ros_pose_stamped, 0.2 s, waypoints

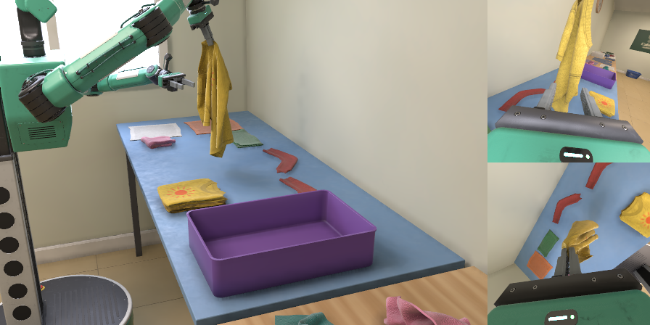R 678 6 512, 37 6 -93, -62 -73 -29, 3. L 609 156 322, 45 -89 -10, -89 -45 0, 50. Base. Camera 166 -1900 740, 30 89 -34, 95 -32 -2
right_pose: {position: {x: 0.6780, y: 0.0058, z: 0.5120}, orientation: {x: -0.916, y: 0.353, z: -0.166, w: 0.095}}
right_gripper: {position: 0.0031}
left_pose: {position: {x: 0.6090, y: 0.1555, z: 0.3222}, orientation: {x: 0.633, y: -0.389, z: 0.570, w: 0.351}}
left_gripper: {position: 0.0497}
base: {forward: 0.0000, left: 0.0000, turn_left: 0.000}

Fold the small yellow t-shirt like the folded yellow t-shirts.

right_pose: {position: {x: 0.6781, y: 0.0053, z: 0.5121}, orientation: {x: -0.885, y: 0.424, z: -0.162, w: 0.101}}
right_gripper: {position: 0.0019}
left_pose: {position: {x: 0.6045, y: 0.1521, z: 0.3221}, orientation: {x: 0.638, y: -0.380, z: 0.575, w: 0.344}}
base: {forward: 0.0001, left: 0.0000, turn_left: 0.000}
